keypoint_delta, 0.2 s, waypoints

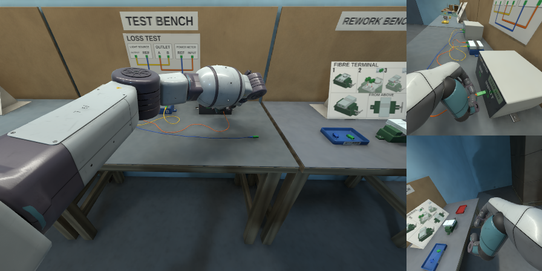R 635 163 221, 6 64 77, 100 0 -7, 9, tips 24 37 133, 26 79 135, 9 54 92. L 107 400 793, 9 81 58, 99 -12 1, 0, tips 24 -47 133, 27 -68 135, 9 -56 79. Base. Camera 447, 0 58 82, 100 0 0

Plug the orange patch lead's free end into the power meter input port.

R501500500495500500504500499t500500500i500500500m500500500 L498500497500500502500500502t502493496i501505497m500500500 B500500500
